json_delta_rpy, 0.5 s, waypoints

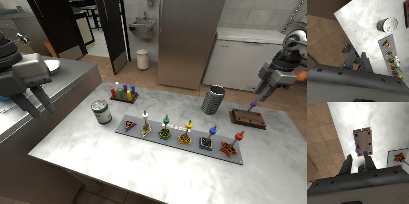R 532 -412 130, 0 0 -100, -99 16 0, 35. L 315 285 233, 0 0 -100, 59 -81 0, 20. Base. Head 3 43. Camera 123 4 451, 73 4 -68, 5 -100 0

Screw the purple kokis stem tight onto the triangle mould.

{"right": {"position": {"x": -0.8, "y": -0.2, "z": -48.8}, "rotation": {"roll": 0.0, "pitch": 0.0, "yaw": -0.1}}, "left": {"position": {"x": 0.1, "y": -0.1, "z": 0.0}}}
